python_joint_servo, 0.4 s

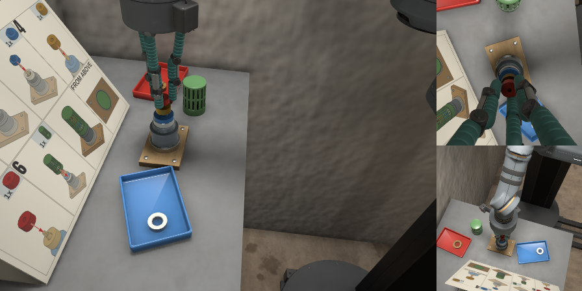R joints 30 -24 39 108 -10 39 -131, 560 -119 135, 0 0 -100, -90 -43 0, 23. Torso joints 848. Base. Camera 438 353 485, 2 -71 -70, -99 -9 7
arm.servo_j([0.525, -0.417, 0.683, 1.877, -0.178, 0.675, -2.294])
arm.gripper.move(0.023)
torso.move(0.848)
base.move(0.000, 0.000, 0.000)

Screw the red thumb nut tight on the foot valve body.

arm.servo_j([0.426, -0.279, 0.671, 1.906, -0.169, 0.656, -1.440])
arm.gripper.move(0.013)
